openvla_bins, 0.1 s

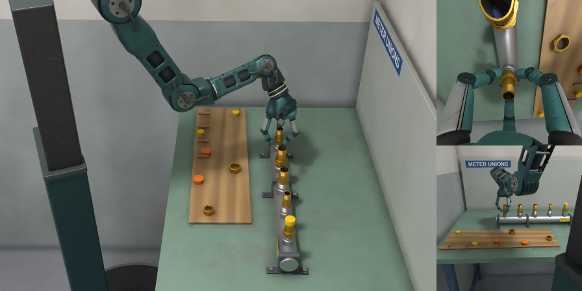R 190 -23 1758, 0 80 60, -81 -36 47, 31, tips 0 -25 152, 19 11 152, -21 12 152. Base. Camera 1960, 0 -80 -60

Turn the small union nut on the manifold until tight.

128 128 128 128 147 142 24 128 127 129 129 129 129 127 129 129 128 128 128
